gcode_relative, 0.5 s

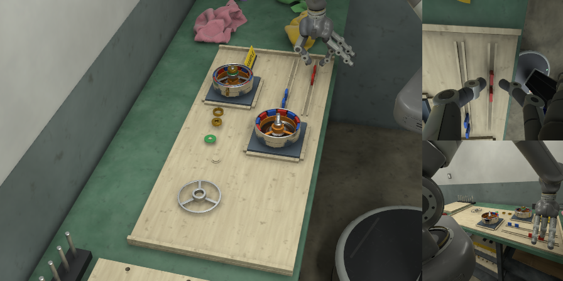R 537 -82 74, -5 -2 -100, -93 -38 5, 25, tips 0 -25 175, 30 124 157, 0 23 178, -30 124 157. Camera -224 1376 1174, 49 -56 -67, -78 -62 -6

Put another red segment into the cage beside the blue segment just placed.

G91 G1 X-0.3 Y1.6 Z-10.7 A0.0 B0.0 C0.2 S15.8
M100 (thumb) 0.0 3.9 1.1
M100 (middle) 0.0 -5.9 0.0
